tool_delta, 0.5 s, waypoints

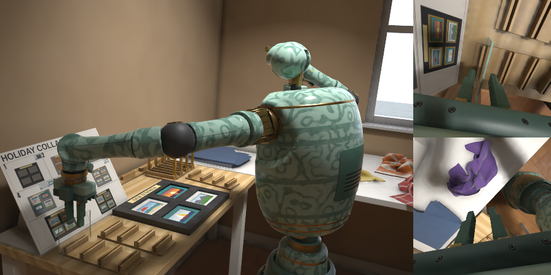R 411 299 1794, 0 100 -1, 50 -1 -87, 26. L -339 517 1026, 0 100 0, 92 0 -40, 26. Base. Camera 605, 1 24 97, 100 -6 0

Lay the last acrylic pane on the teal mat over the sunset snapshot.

R500500500 L500500499500500500474 B500500500
